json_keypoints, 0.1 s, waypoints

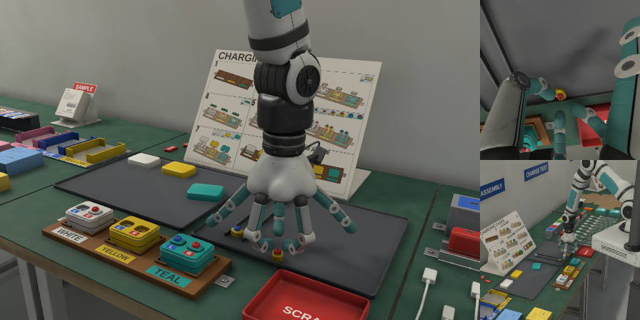R 522 4 32, 0 0 -100, -68 -73 0, 29, tips 0 -23 133, 113 -36 129, 13 18 132, -13 18 133, -109 -35 133. Base. Camera 136 -395 370, 57 74 -35, 79 -61 2
{"arm": {"points": [522.2, 4.0, 152.2, 538.9, 21.9, 32.2, 505.1, -14.0, 32.3], "thumb": [0.0, -22.9, 132.8], "index": [112.5, -36.4, 129.2], "middle": [13.3, 18.2, 132.4], "ring": [-13.3, 18.1, 132.6], "little": [-108.5, -35.3, 133.1]}, "base": [0.0, 0.0, 0.000]}

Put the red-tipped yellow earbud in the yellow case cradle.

{"arm": {"points": [522.4, 4.6, 148.8, 538.4, 22.1, 28.7, 505.2, -13.6, 29.0], "thumb": [0.0, -22.5, 132.7], "index": [111.4, -36.1, 130.6], "middle": [13.3, 18.3, 132.3], "ring": [-13.2, 18.0, 132.1], "little": [-112.4, -36.4, 129.3]}, "base": [-0.4, -0.4, 0.000]}
